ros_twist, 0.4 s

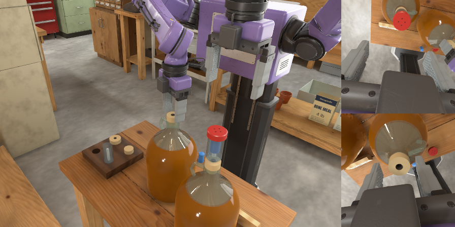R 483 51 300, 0 0 -100, -26 -97 0, 57. L 530 253 479, 0 0 -100, 0 -100 0, 94. Base. Camera 952 490 692, -62 -59 -52, -70 71 2

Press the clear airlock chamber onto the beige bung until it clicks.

right_twist: {linear: {x: 0.066, y: -0.131, z: 0.038}, angular: {x: 0.00, y: 0.00, z: 0.11}}
right_gripper: {position: 0.057}
left_twist: {linear: {x: 0.000, y: 0.000, z: 0.000}, angular: {x: 0.00, y: 0.00, z: 0.00}}
left_gripper: {position: 0.094}
cmd_vel: {linear: {x: 0.000, y: 0.000}, angular: {z: 0.000}}
